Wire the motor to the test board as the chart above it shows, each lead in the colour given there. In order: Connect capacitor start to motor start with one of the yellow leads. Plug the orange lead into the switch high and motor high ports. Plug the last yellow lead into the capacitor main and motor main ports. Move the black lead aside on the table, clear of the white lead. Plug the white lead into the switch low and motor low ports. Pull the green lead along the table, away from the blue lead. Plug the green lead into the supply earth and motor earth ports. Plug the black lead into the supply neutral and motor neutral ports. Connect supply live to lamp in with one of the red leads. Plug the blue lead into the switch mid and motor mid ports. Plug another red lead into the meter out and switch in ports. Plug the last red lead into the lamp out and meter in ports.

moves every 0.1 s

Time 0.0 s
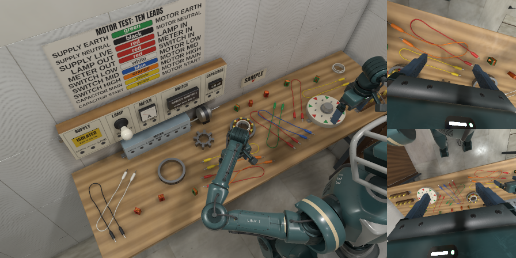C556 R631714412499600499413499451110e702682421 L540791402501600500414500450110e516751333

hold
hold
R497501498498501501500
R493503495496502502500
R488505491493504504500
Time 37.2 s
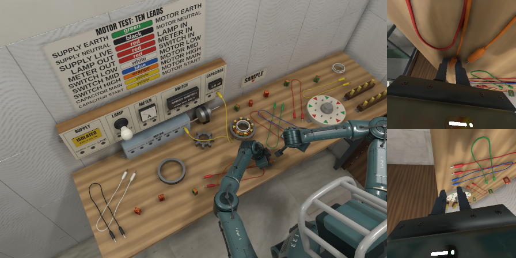C556 R612788431539582543426500567026e665729404 L587822421556582511481500598020e527762347

hold
hold
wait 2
L500500500500500500480
hold
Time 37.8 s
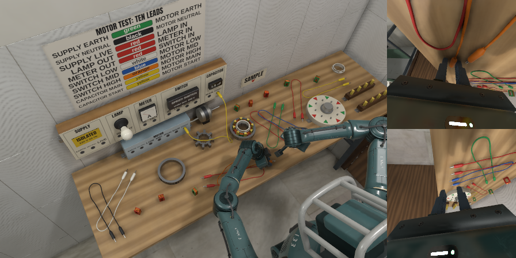C556 R613789431539582542426500567026e665729404 L588822421556582511481500598015e526762347

hold
hold
hold
hold
hold
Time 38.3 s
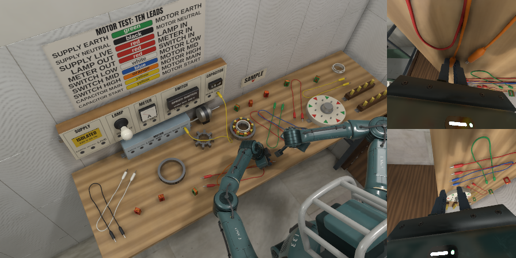C556 R613789431539582542426500567026e665729404 L588821421556582511481500598012e526762347

hold
L500499500
R506496500500503500500 L500491500
R515492501500507500500 L499480499
R524486501500513500500e515490493 L496469494500501500500
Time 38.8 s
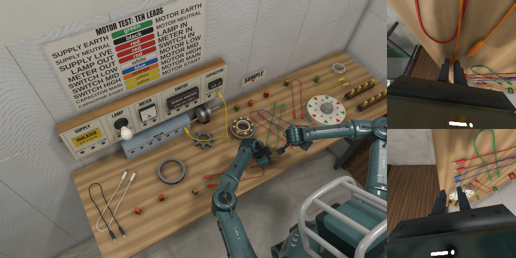C556 R617786431542582539431500572026e667729404 L587816421556582511481500598012e525759347

R530483501500517500500e515487491 L491462486
R515487500500519500500e500487496 L484464474500503499500
R492497498500519500500e477487503 L478472464500504499500
R469505498501516499500e457491509 L474479459499505499500
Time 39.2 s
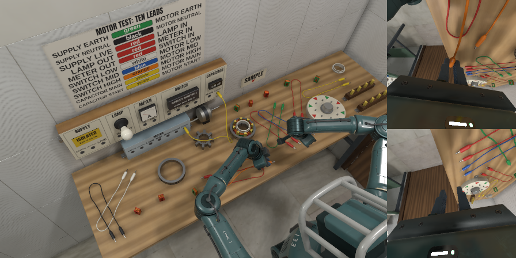C556 R619783431551582527453500588026e666723402 L580802408557582510484499599012e510751342

R456512498501513499500e446498510 L473483458499505500500
R450516497500511500500e440498506 L473485457499505500500
R449517497500509500500e440501502 L473486456499505500500
R448517497500508500500e443508499 L473486455499505500500
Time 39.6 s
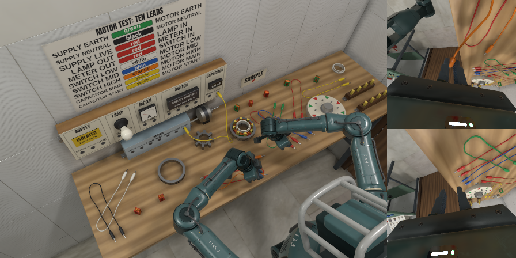C556 R598789429555581518468500595026e642722405 L568795390557582506491499600012e493746329

R449519497500508501500 L473487456499506500500
R450521497501508501500 L473489456499507500500e472494464
R451524497501508501500 L474491456499508499500e474496462
R460531497500509500500 L483501467499511499500
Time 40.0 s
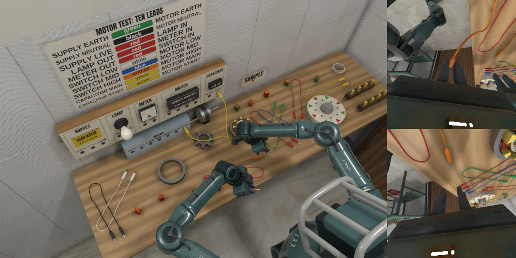C556 R577799427556582511480500598026e618732402 L557791372558582500501499600012e481743314

R470539498500510500500 L494514483499515500500
R484539500501508501500 L505520499499515500500
R495533500501505501500 L510520508500512500500
R500519500500503500500 L508513507501507501500
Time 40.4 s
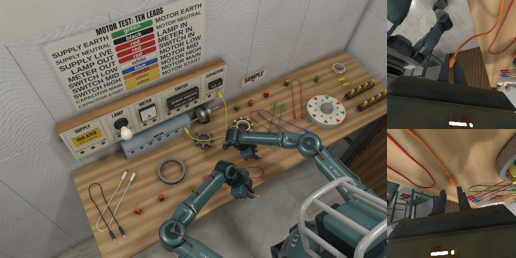C556 R571814427557582505491500600026e606745398 L560799371557581488521500598012e482749317

R501507501 L503505503
L500500500500500500500
R500500500
L500500500
